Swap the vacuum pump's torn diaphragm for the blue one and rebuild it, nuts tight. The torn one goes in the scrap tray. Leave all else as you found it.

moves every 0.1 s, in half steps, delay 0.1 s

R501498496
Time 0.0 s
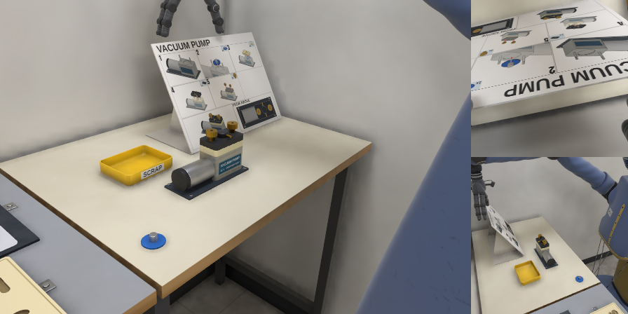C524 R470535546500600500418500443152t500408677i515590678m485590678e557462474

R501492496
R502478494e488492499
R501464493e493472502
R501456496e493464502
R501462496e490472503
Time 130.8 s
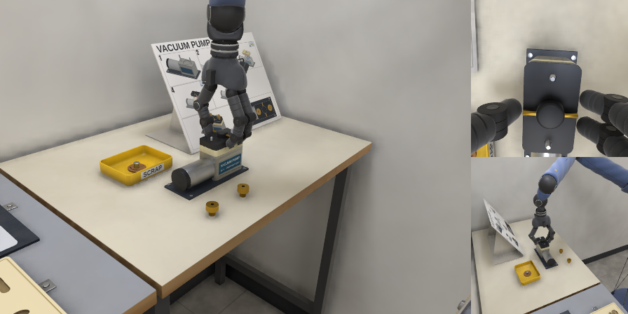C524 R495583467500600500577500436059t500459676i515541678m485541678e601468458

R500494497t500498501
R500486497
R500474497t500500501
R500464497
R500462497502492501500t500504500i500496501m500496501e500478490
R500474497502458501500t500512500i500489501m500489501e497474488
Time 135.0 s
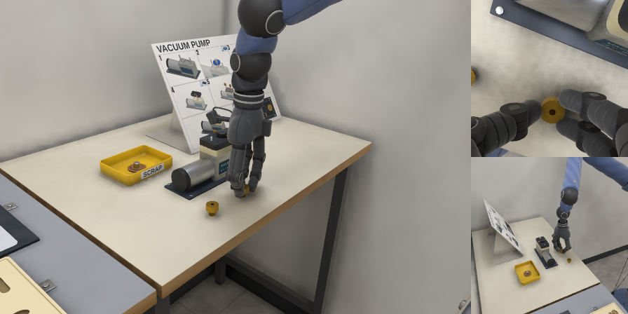C524 R508601440500600500537500593014t500482676i515518677m485518677e603461455

Rt500513495
R500488497
R498468499
R495444503500496500500
R489422511501490498500e511458476
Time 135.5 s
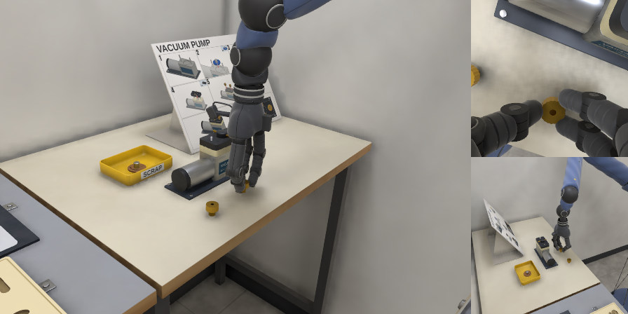C524 R508595440500600500536500593013t500482676i515518677m485518677e605458453

R482410519501484498500e506452469
R475408526500478500500e501454470
R470424532500474500500
R466448540501470498500
R464470543501466498500
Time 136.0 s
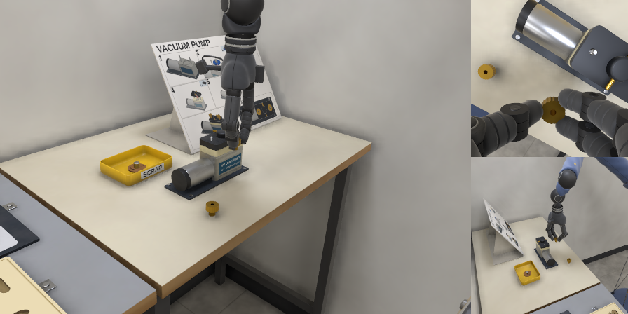C524 R501574449500600500515500599013t500482676i515518677m485518677e604446445

R461484543500466500500
R463492540500468500500
R472496536500472500500
R479496524502480501500
R490496510503490500500
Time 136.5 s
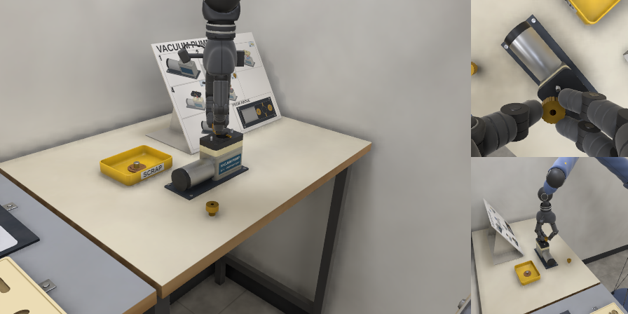C524 R492572460500600499487501599013t500482676i515518677m485518677e596446443

R497496500
R500496497502500501500
hold
R500498497
R495500496
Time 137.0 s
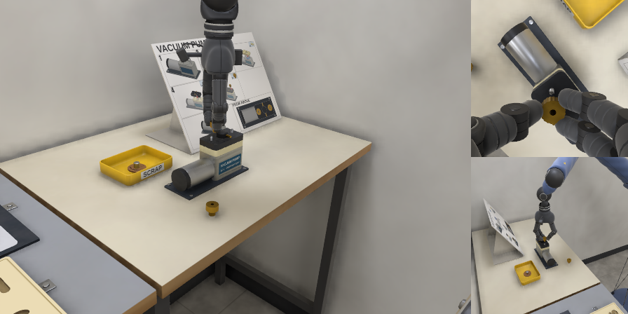C524 R492572460500600500486500599013t500482676i515518677m485518677e595445443

R488506493
R486510492
R491508495
R497504498
R501504498
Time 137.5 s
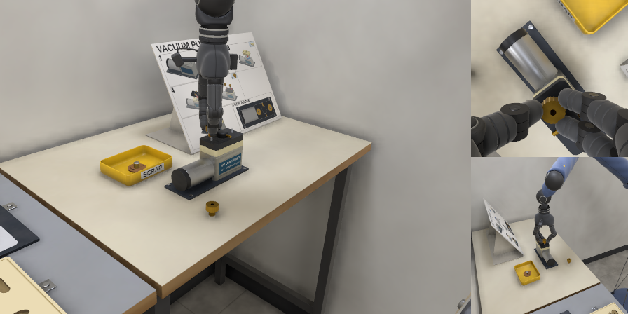C524 R490575459500600500486500599013t500482676i515518677m485518677e593447443

R502506497
R500508497
R498506496
hold
hold
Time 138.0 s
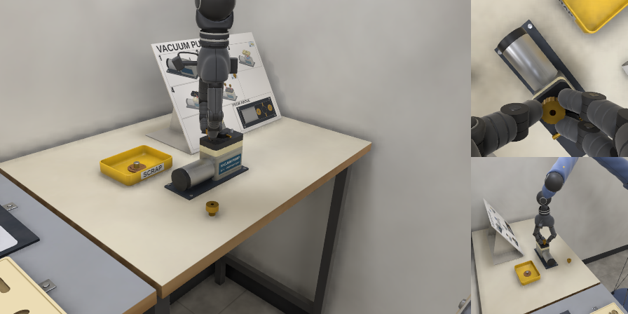C524 R490577459500600500486500599013t500482676i515518677m485517677e593448444

R500500497500542500500t500515495i500487496m500488496e498516509
R497500498500584500500t500517493i500486495m500486495
R496500499500600500500
R496500499500600500500
R496500499500600500500e501534524
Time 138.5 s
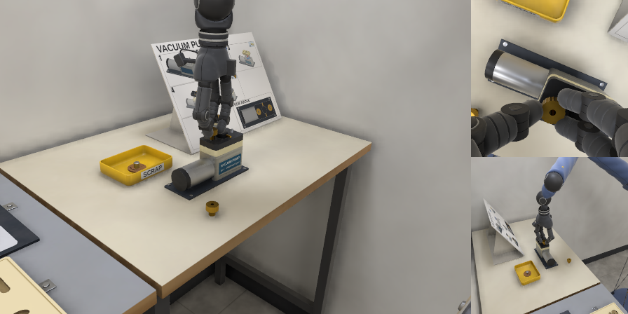C524 R489577460500600500552500586012t500482676i515518677m485517677e594454448

R497500500500602500500
R497500500502602501500
R497500500502600501500e502532520
R500500500500600500500
R500500500500598500500
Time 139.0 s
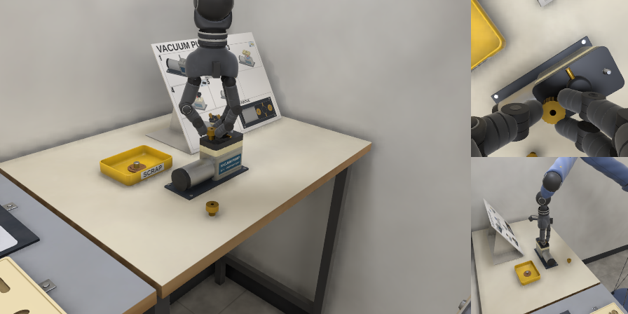C524 R489577460500600500600500507012t500482676i515518677m485517677e595461453

R500500500500596500500e502530517
R500500500500596500500
R500500500500596500500
R501500498500596500500e502528514
R501500498500596500500
